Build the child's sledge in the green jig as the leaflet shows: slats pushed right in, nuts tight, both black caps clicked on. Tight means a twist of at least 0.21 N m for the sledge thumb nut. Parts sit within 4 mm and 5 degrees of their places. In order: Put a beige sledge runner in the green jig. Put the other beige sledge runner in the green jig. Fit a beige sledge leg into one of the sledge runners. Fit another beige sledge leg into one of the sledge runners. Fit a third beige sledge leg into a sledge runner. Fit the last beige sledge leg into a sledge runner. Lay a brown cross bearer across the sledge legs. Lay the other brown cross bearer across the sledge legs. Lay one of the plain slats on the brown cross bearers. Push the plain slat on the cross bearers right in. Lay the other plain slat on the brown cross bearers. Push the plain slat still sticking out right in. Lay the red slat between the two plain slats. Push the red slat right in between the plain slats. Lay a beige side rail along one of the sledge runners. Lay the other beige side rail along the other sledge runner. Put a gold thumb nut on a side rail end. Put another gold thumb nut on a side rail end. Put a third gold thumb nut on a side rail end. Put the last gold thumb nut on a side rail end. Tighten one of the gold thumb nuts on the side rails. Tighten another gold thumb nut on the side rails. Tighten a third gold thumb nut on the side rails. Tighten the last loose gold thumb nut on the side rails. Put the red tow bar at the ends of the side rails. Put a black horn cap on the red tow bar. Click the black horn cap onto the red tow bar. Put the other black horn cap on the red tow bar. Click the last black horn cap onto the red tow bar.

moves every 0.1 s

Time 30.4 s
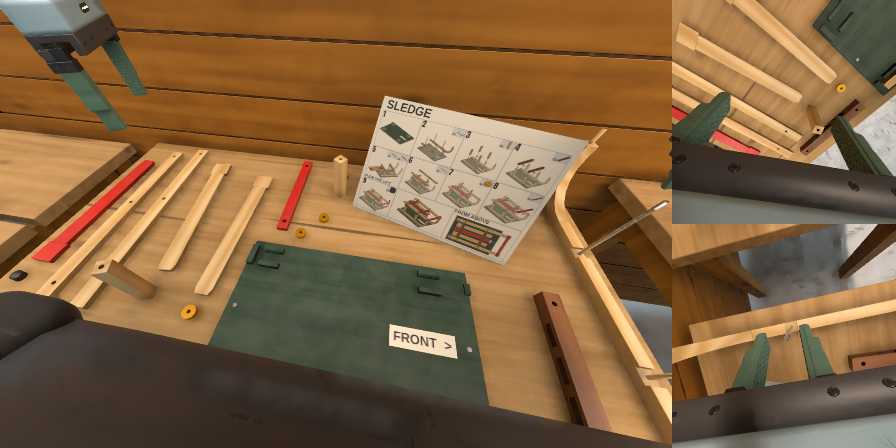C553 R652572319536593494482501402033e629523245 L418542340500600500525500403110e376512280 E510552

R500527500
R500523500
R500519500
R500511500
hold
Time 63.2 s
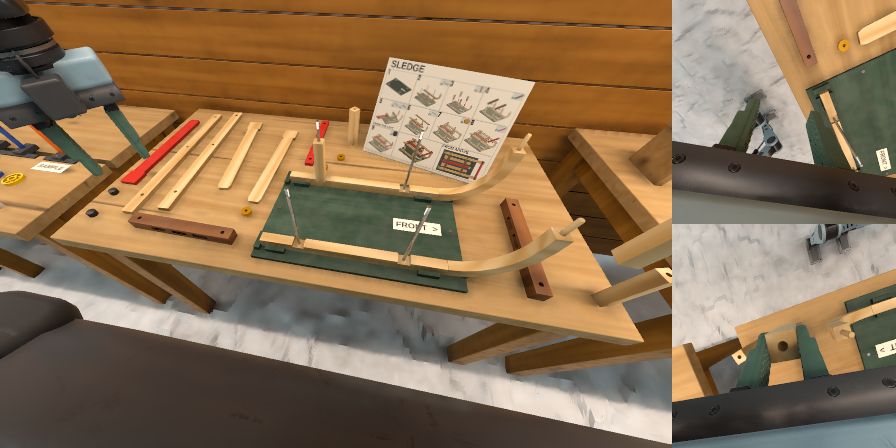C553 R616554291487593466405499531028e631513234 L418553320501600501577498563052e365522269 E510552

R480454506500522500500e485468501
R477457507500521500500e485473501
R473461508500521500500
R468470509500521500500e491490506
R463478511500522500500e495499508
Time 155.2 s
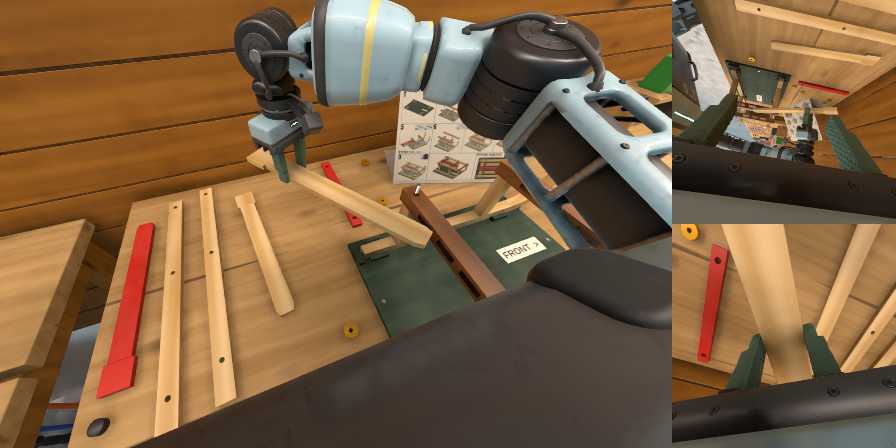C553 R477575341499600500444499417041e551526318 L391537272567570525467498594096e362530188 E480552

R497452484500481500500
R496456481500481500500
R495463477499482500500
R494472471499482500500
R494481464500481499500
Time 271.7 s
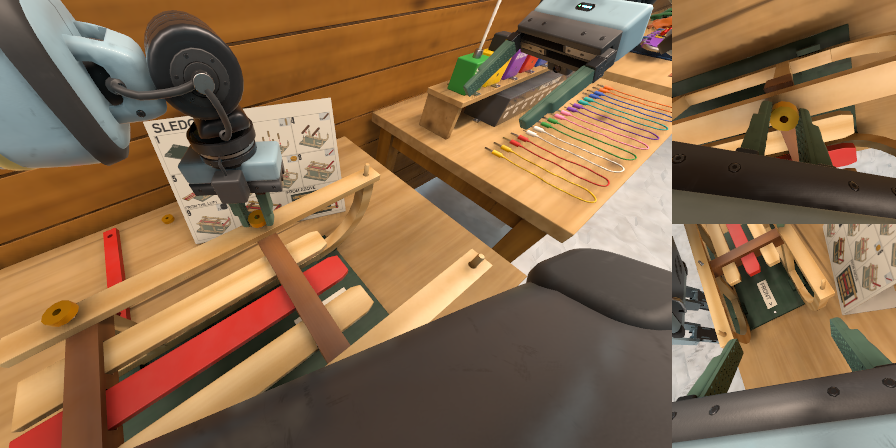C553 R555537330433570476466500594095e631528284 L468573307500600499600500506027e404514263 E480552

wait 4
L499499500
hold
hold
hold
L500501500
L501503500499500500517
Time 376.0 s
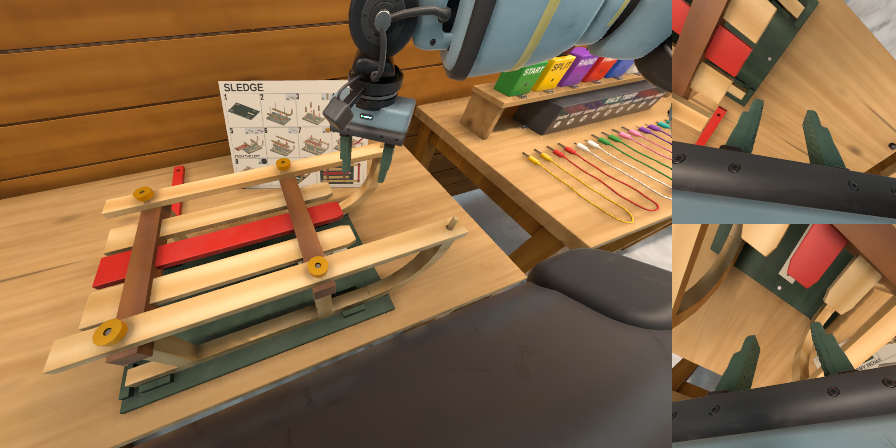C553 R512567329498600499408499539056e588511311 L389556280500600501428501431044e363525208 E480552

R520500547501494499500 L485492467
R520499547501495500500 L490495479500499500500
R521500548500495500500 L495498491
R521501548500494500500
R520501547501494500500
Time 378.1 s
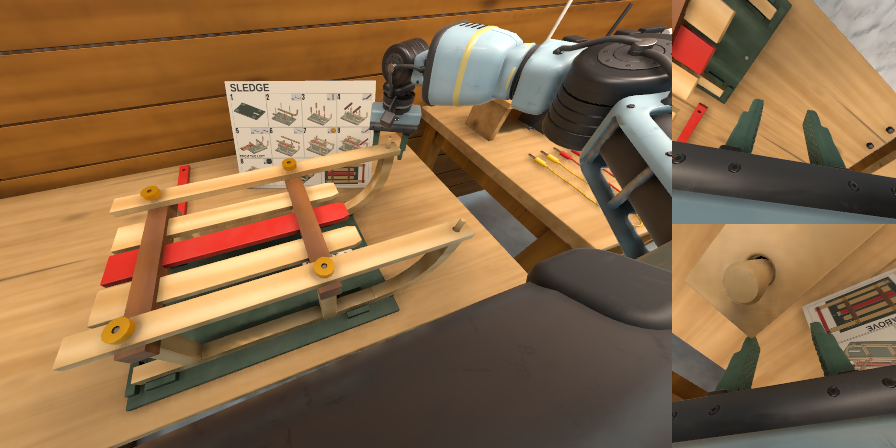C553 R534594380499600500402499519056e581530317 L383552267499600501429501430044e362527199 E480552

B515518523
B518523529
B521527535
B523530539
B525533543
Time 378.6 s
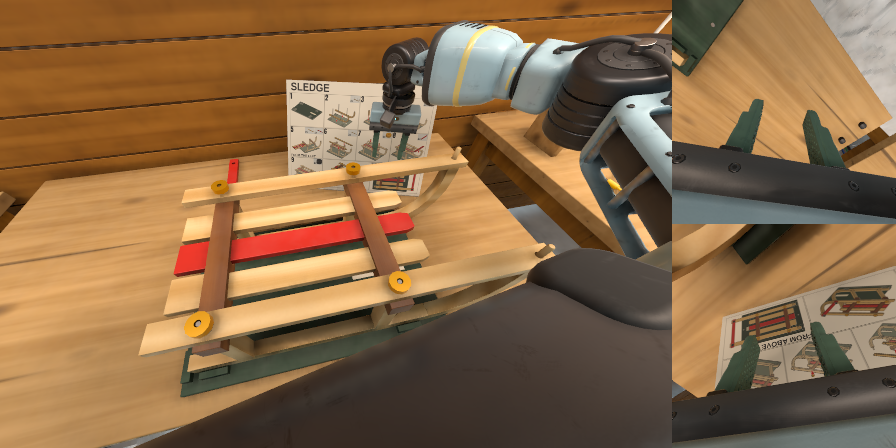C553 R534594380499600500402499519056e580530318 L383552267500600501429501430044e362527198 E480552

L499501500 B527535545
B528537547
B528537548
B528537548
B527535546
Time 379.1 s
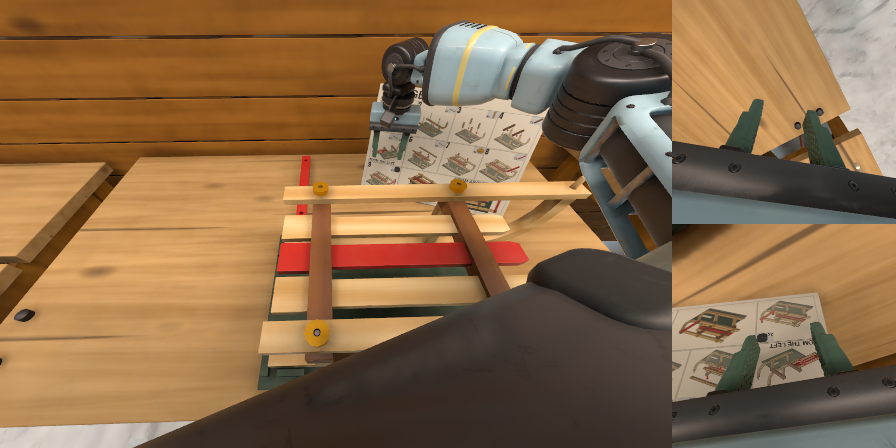C553 R534594379499600500402499519056e585530316 L383552267500600501429501430044e364527200 E480552

B526533543
B524531539
B522528535
B518523530
B515519525
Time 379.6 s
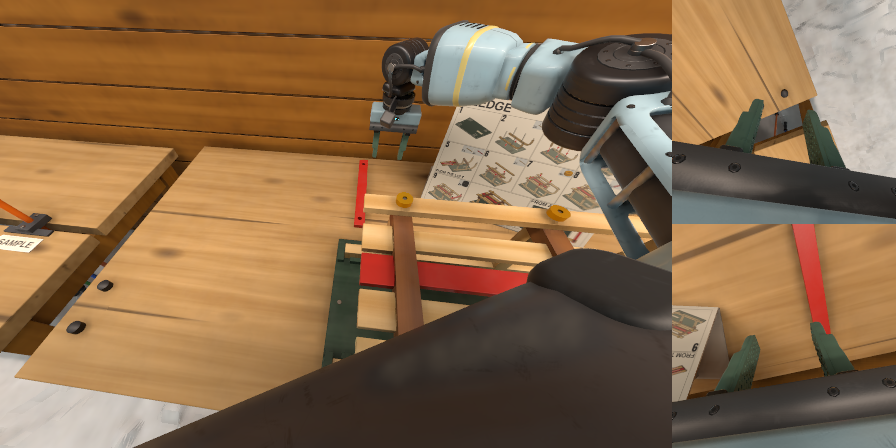C553 R535594379499600500402500519056e581530318 L383553267500600501429501430044e362527198 E480552

R502500499500500501500 B511514519
B507508512
B503503505
hold
hold
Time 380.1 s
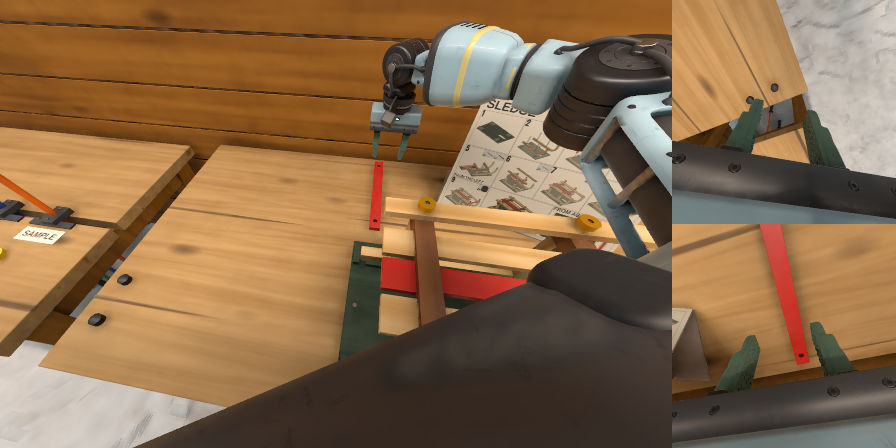C553 R535594379499600500402499519056e580530318 L383552267500600501429501430044e362527198 E480552

hold
hold
R498507500
R498515500
R496526499500499500500
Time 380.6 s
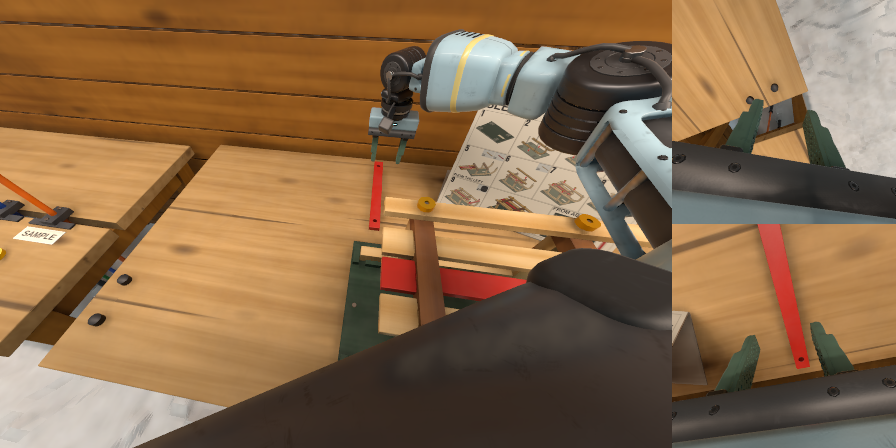C553 R534598379499600500402499519056e580531318 L383552267500600501429501430044e362527198 E480552

R494532499500498500500
R494528500
R497518500
R499508500
hold
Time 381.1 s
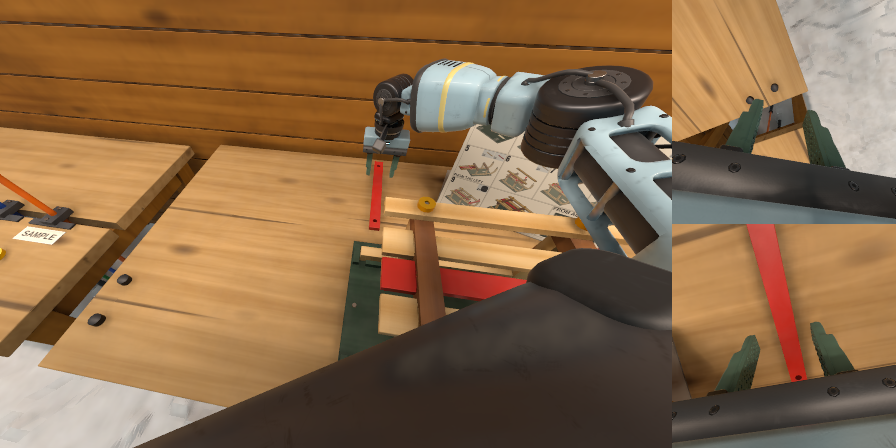C553 R532609379499600500401499517056e577537319 L383552267500600501429501430044e362527198 E480552

hold
hold
hold
R501500500
R501500499
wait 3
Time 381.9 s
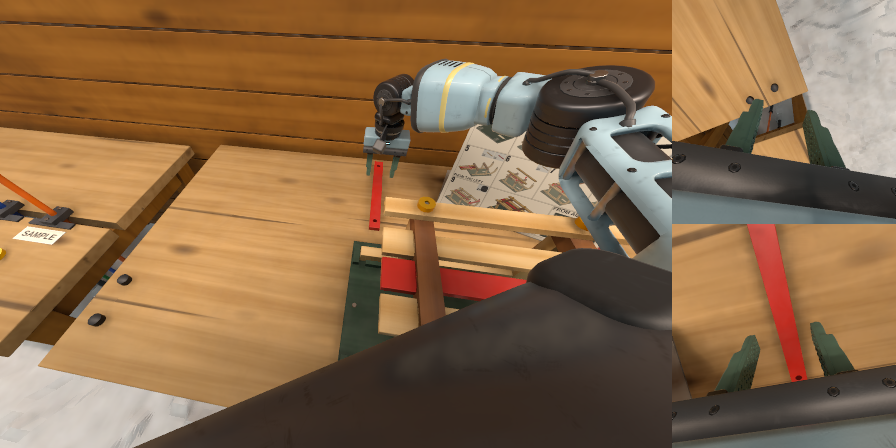C553 R532609379499600500401499517056e578537319 L383552267500600501429501430044e362527198 E480552

R501511501
R501524501
R500532500
R500532500
R500529500
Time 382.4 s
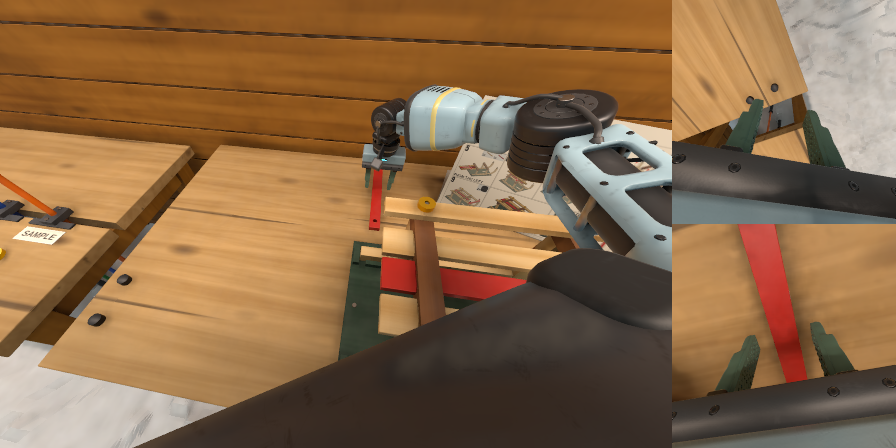C553 R532621379499600500402499517056e576544319 L383552267500600501429501430044e362527198 E480552

R500523500
R500513500
hold
hold
R500500500500500500460
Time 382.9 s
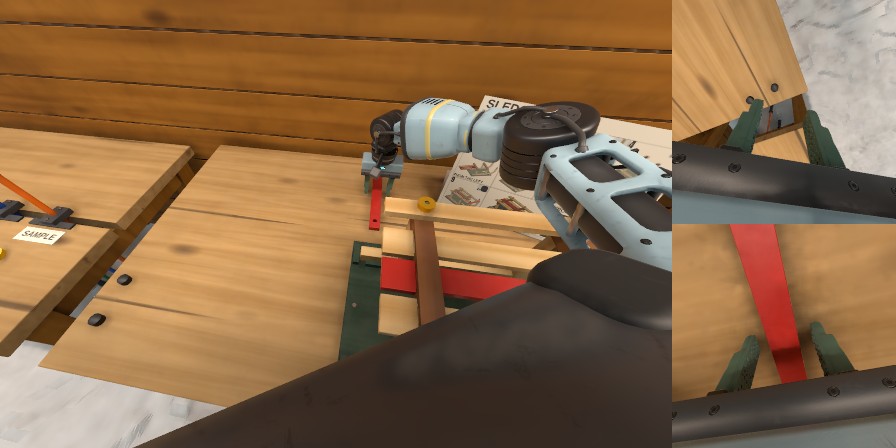C553 R532628379499600500402499517054e574548320 L383552267500600501429501430044e362527198 E480552

R500500500500500500460
R500500500500499501460
R500499500500500500467
R500500500500500500500
hold
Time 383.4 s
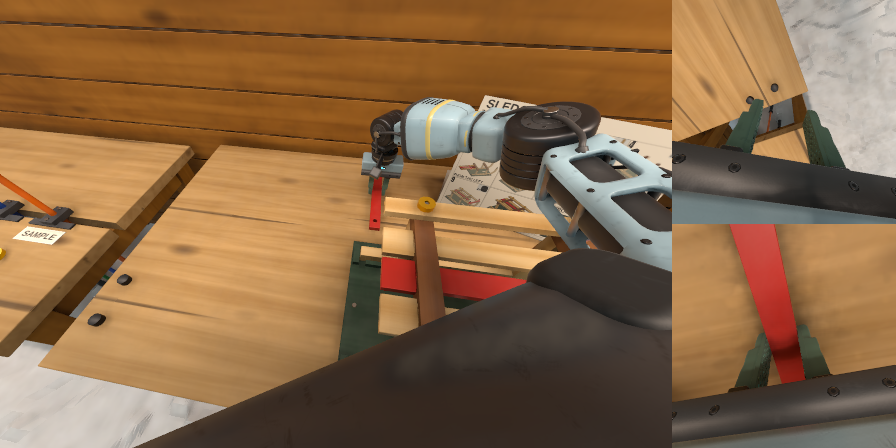C553 R532628379498600500401498517029e574548319 L383552267500600501429501430044e362527198 E480552

hold
R503485499500499500500
R508469497500498500500
R517461493500495500500
R525461490500492500500e533473492
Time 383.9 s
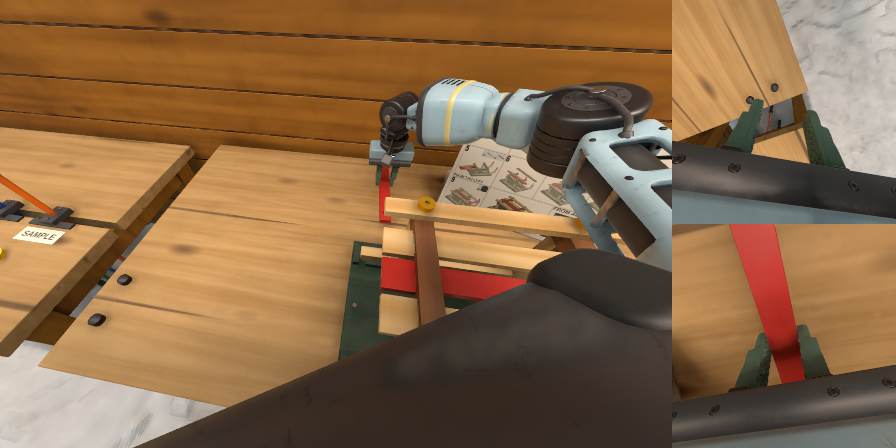C553 R538615377498600500401498511029e582541318 L383552267500600501429501430044e362527198 E480552

R528460489500491500500
R528460488499491500500
R528461489499492500500
R529461489499492500500
R529461489500491500500
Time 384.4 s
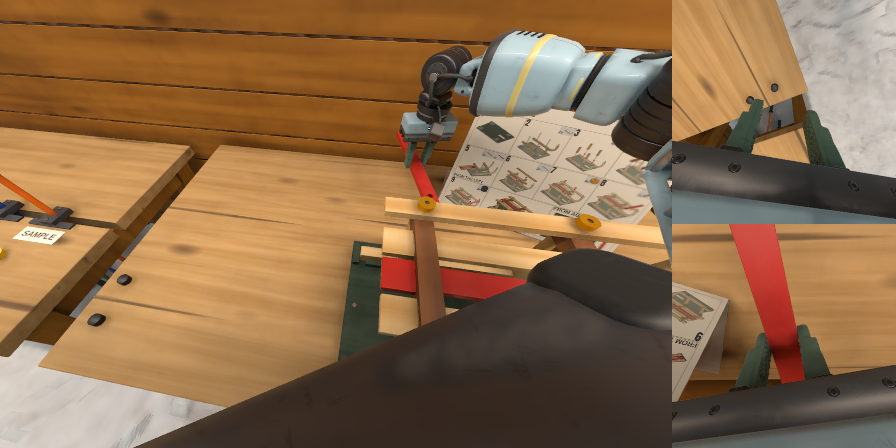C553 R553593371498600500400498494029e600530311 L383552267500600501429501430044e362527198 E480552

R528461489500491500500
R528460489499491500500
R528460489499491500500
R528460489500491499500e519487483
R528462489500492499500
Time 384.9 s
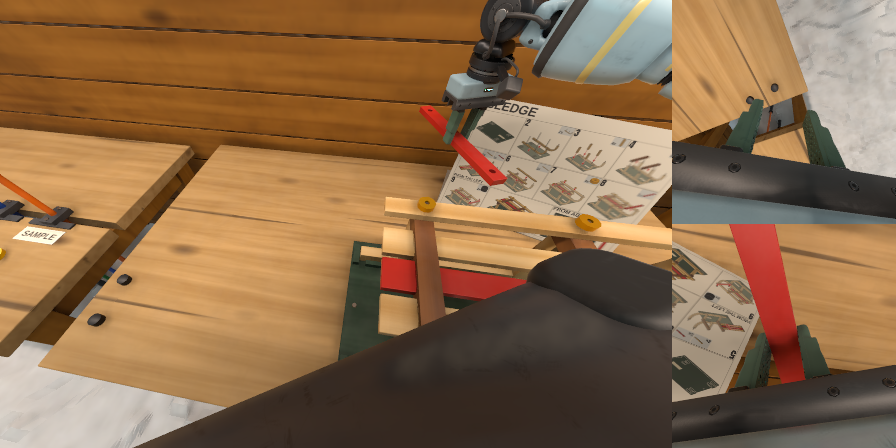C553 R569571364498600501403498476029e612523302 L383552267500600501429501430044e362527198 E480552

R527463490500492500500
R524467491500492500500
R518476493499495500500
R511485496499497500500
R505493499
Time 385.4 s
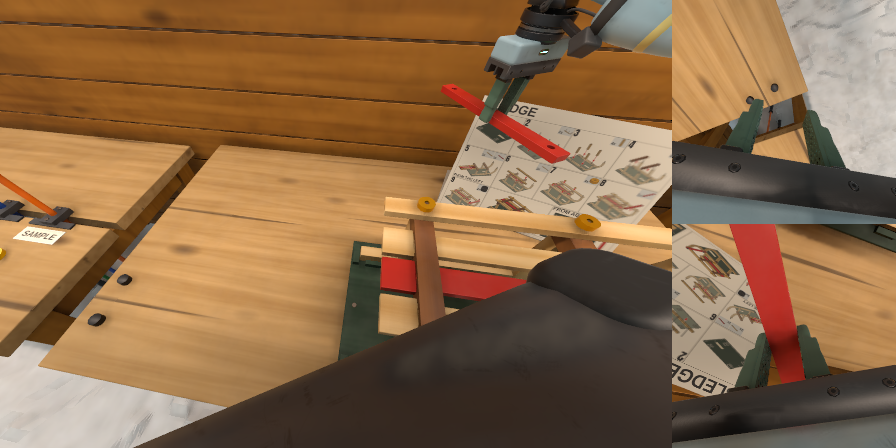C553 R579558360498600500406498466029e618521296 L383552267500600501429501430044e362527198 E480552

hold
hold
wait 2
B499500499
B495499492
B488499479
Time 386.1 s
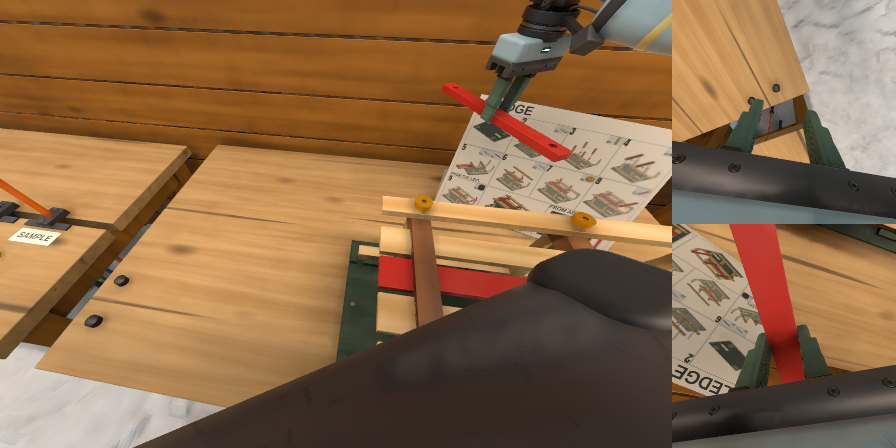C553 R579557360498600499406498466029e617520297 L383553267500600501429501430044e362527197 E480552

B479499464
R502499497501500500500 B471499451
B465499441
B461500434
B458500430
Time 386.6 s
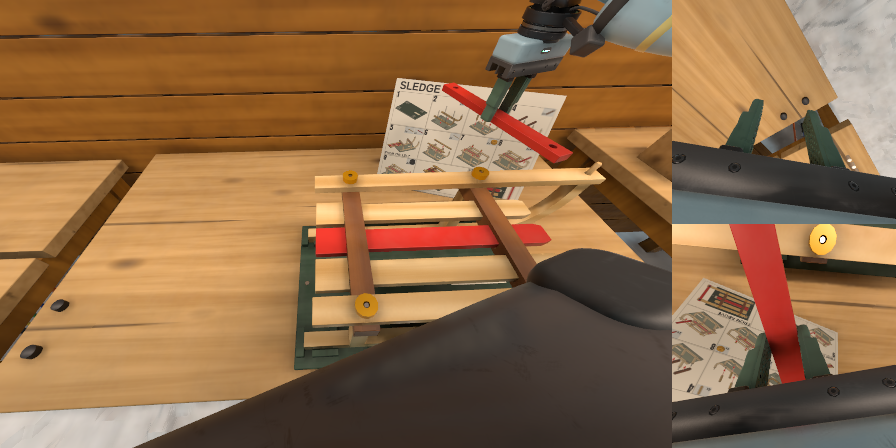C553 R579557360498600500406498466029e614521301 L383552267500600501429501430044e361527196 E480552

B458500429
B460500433
B464499439
B470499448
B477500459
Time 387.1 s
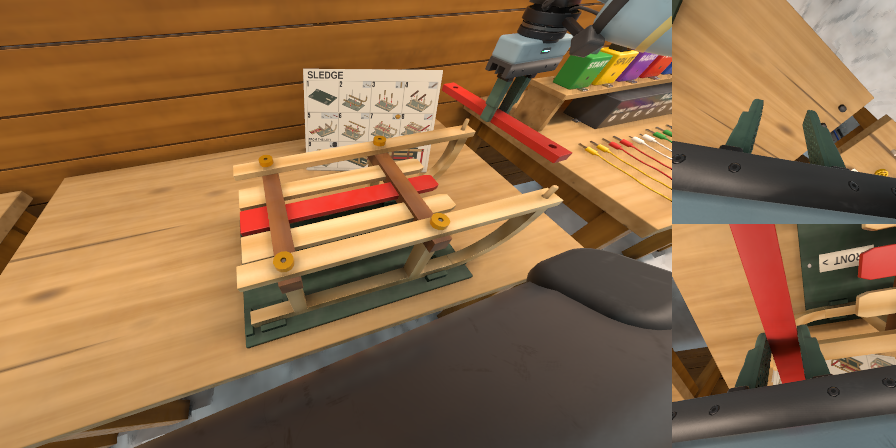C553 R579557360498600501406498466029e616521299 L383552267500600501429501430044e361527198 E480552

B484500473
B493500488
hold
hold
hold
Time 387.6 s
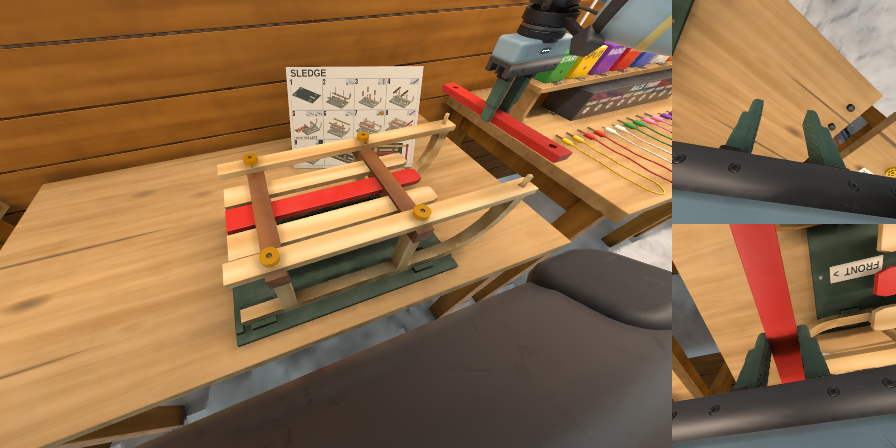C553 R579557360498600500406499466029e618521296 L383553267500600501429501430044e362527198 E480552

hold
hold
hold
hold
R500507499
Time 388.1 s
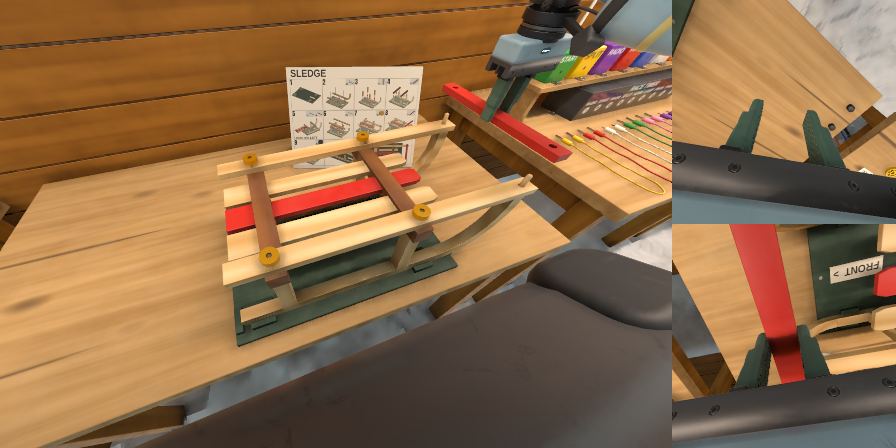C553 R579557360498600500406499466029e618521296 L383552267500600501429501430044e362527198 E480552

R501514498
R501517498500501500500
R500515499
R500509499
hold
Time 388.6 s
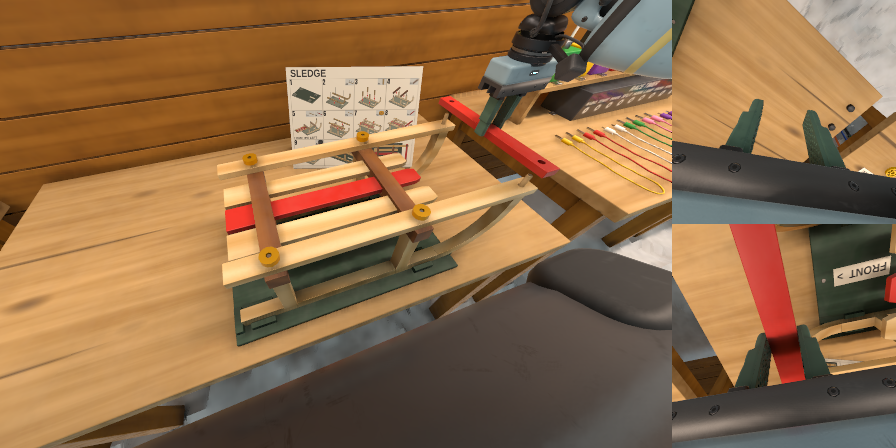C553 R580564360498600500406499467029e620524295 L383552267500600501429501430044e362527198 E480552

R500500500
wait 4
R499500500
hold
hold
hold
R500505500
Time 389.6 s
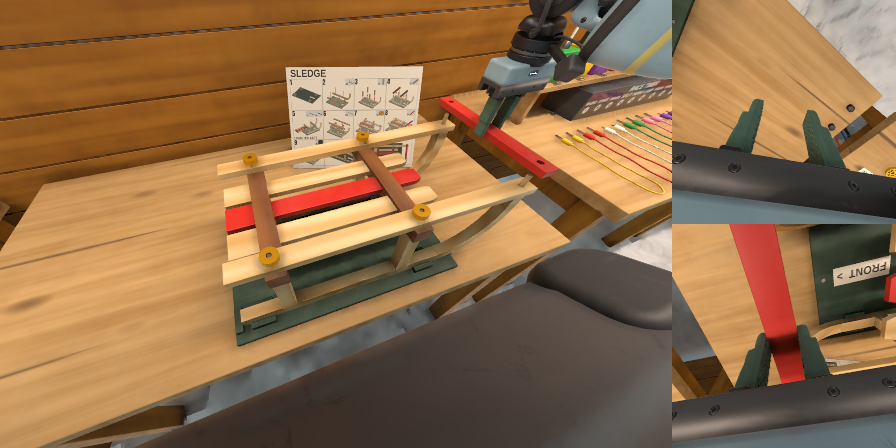C553 R579565360498600500406499467029e620524295 L383552267500600501429501430044e362527198 E480552

R501510501
R501510501
R500506500
R500504500
R500504500
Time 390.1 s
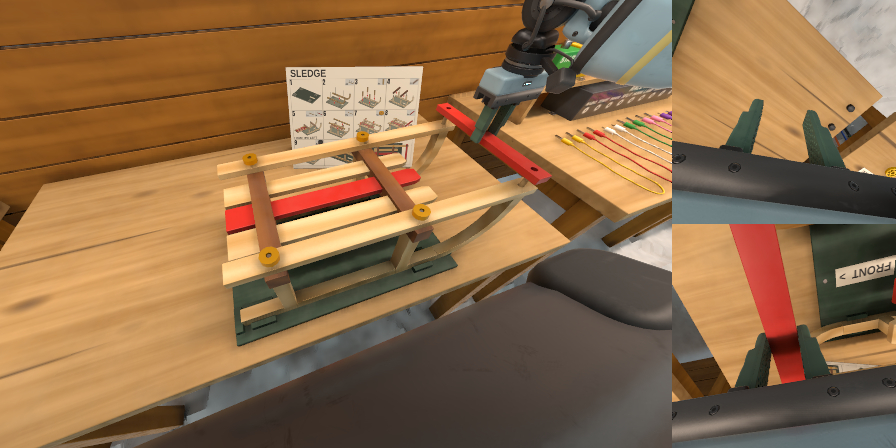C553 R579569360498600500406499467029e621525295 L383552267500600501429501430044e362527198 E480552

R500503500
hold
hold
hold
R500508500
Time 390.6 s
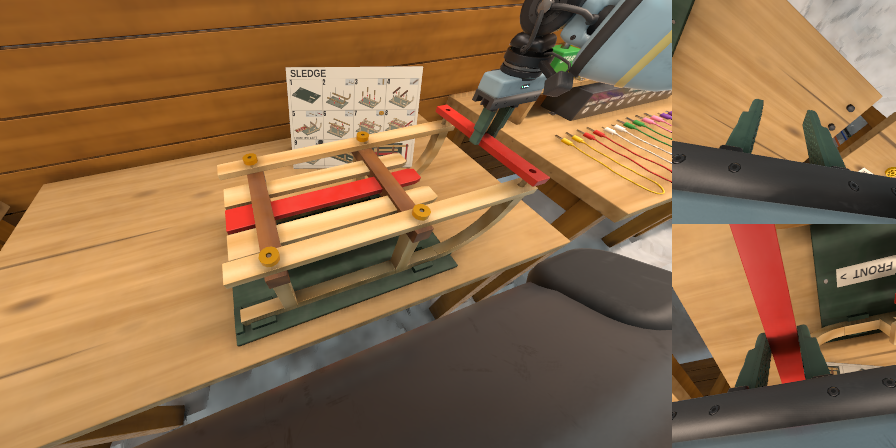C553 R580570360498600500405499467029e621526295 L383552267500600501429501430044e362527198 E480552

R500516500
R500514500
R500506500500500500525
hold
hold
